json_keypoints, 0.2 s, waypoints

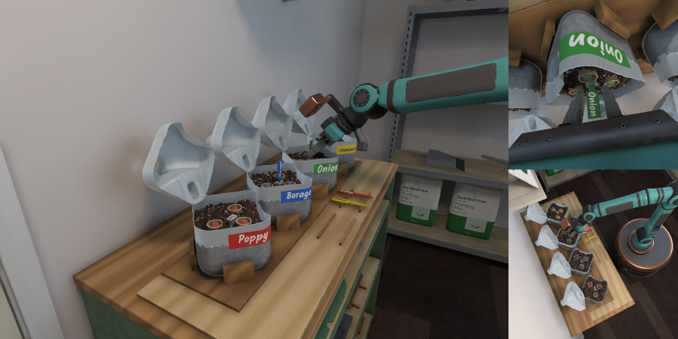R 718 63 141, 65 22 -73, -31 95 0, 32. Camera 124 787 436, 73 -59 -36, -64 -77 -2
{"arm": {"points": [640.3, 37.2, 228.6, 726.2, 38.7, 140.9, 710.0, 87.6, 141.1]}}

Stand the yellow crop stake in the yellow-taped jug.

{"arm": {"points": [607.3, 32.4, 250.5, 692.2, 33.2, 161.9, 676.0, 82.2, 161.9]}}
